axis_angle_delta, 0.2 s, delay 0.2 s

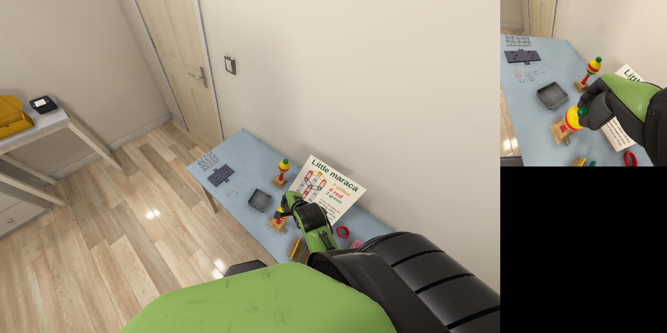R 335 -203 213, 0 13 -99, 93 -36 -5, 16, tips 9 31 124, 23 59 125, 7 64 125, -10 43 56. Base. Head -12 55. Camera 121 -15 863, 56 -12 -82, -21 -98 0

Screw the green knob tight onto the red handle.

position: -0.1 -0.2 0.0; rotation: 0.53 -0.23 -0.82 10.2; gripper: 0.1; thumb: 1.1 2.7 -1.0; index: -0.2 -1.0 -0.4; middle: -0.1 -1.4 -0.5; ring: 0.0 -0.1 0.1
